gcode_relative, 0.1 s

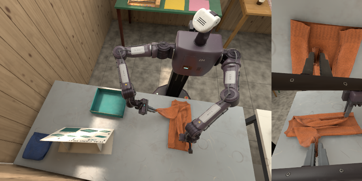R 424 -225 157, -4 83 -56, 100 5 0, 6. L 579 32 51, -6 0 -100, 1 -100 0, 12. Base. Camera 840 -258 1231, -46 -11 -88, -18 98 -3

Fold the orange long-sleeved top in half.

T1 G91 G1 X0.0 Y0.0 Z0.0 A0.0 B0.0 C0.0 S3.9
T2 G91 G1 X4.1 Y0.4 Z3.3 A0.1 B-0.9 C0.2 S45.6
